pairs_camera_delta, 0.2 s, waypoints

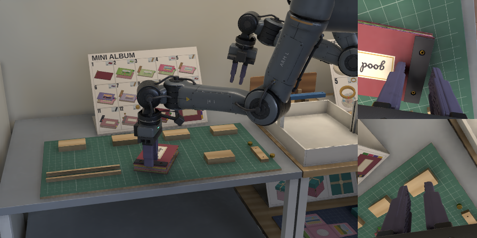R 207 -141 1712, -16 90 41, 96 24 -16, 22. L -84 123 1449, 1 93 37, -23 36 -90, 35. Base. Camera 702, -1 -93 -37

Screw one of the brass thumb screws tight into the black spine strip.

R: position x=+0 y=+0 z=+0 rotation rx=+0.0 ry=-0.1 rz=-0.3 | L: position x=+3 y=-7 z=-2 rotation rx=+0.0 ry=+0.1 rz=+0.1 | base forward=+0 left=+0 turn_left=+0.0
